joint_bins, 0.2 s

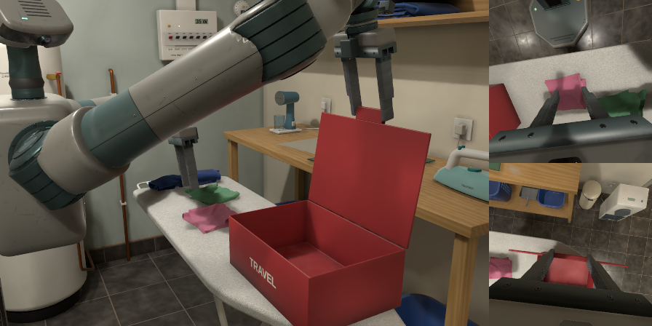R joints 128 40 -105 77 -72 95 36, 689 -319 1237, 23 0 -97, -1 -100 0, 80. L joints 90 43 -76 135 -86 92 -88, 447 141 992, 9 -14 -99, 1 99 -14, 57. Torso joints 665. Base. Camera 37 -1008 1369, 44 86 -25, 89 -46 -2

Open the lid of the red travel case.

127 127 128 125 127 128 126 151 128 128 128 128 128 128 128 113 128 128 128 128
